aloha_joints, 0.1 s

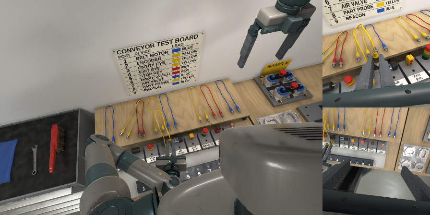R joints 107 52 -67 119 -60 115 -104, 444 -278 1448, 0 0 -100, 0 -100 0, 128. L joints 53 21 -129 140 -29 -116 105, 396 56 1035, 86 -19 -48, -22 -98 0, 14. Torso joints 936. Base. Camera 78 122 1861, 54 -7 -84, -23 -97 -6
[0.921, 0.363, -2.245, 2.439, -0.510, -2.020, 1.835, 0.11, 1.876, 0.907, -1.167, 2.081, -1.050, 2.010, -1.809, 1.00, 0.936, 0.000, 0.000, 0.000]

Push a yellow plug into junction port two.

[0.724, 0.480, -2.285, 2.417, -0.856, -2.021, 1.737, 0.00, 1.876, 0.907, -1.167, 2.079, -1.051, 2.011, -1.811, 1.00, 0.936, 0.000, 0.000, 0.000]
